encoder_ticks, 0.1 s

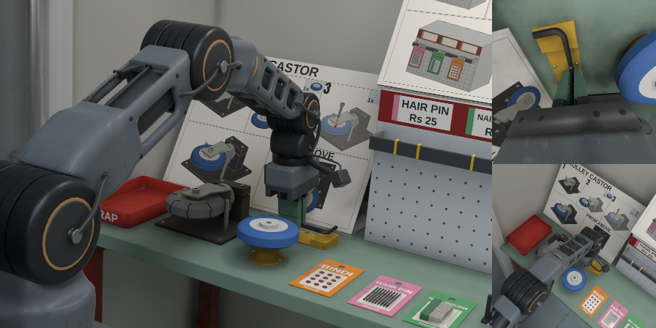R joints -2 57 60 -4 60 -87, 669 15 857, 6 -5 -100, -100 -2 -6, 6. Torso joints 460. Camera -504 -614 1342, 81 51 -28, 54 -84 6
2021,2697,2728,2005,2732,1059,6,460

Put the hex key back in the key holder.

2019,2714,2717,2000,2737,1063,0,460
